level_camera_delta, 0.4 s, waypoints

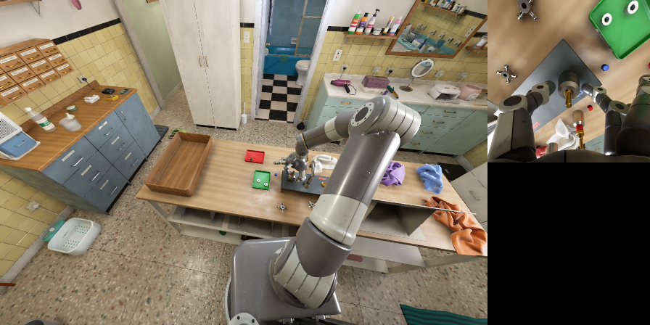R 292 810 567, 0 100 0, -54 0 84, 48, tips 0 -37 176, 30 123 158, 0 35 178, -30 122 160. Base. Camera 925, 0 77 63, 100 0 0

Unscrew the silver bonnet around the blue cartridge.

R500500500500589500501t500500500i500502498m500500500r500503497 B500500500
